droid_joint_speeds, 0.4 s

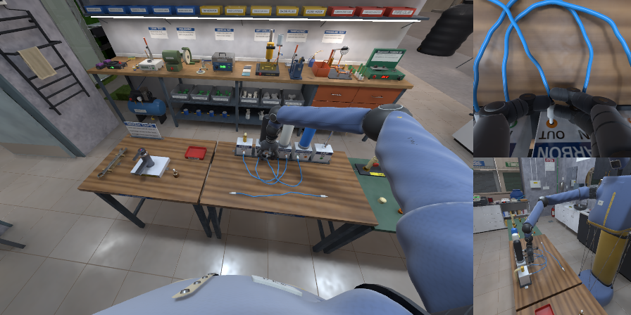R joints 81 27 -105 76 -67 -6 58, 878 -174 47, 6 0 -100, 15 99 1, 0, tips 0 -14 159, 15 5 161, -15 13 160. Torso joints 844. Base. Camera 138 -2 858, 67 3 -74, 4 -100 0

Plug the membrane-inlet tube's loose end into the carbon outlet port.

[-0.01, -0.05, -0.01, -0.12, 0.01, 0.02, -0.08, 1.00, 0.000, 0.000, 0.000, 0.000, 0.000, 0.000, 0.000, 0.000, 0.000, 0.000, 0.000, 0.000, 0.000]
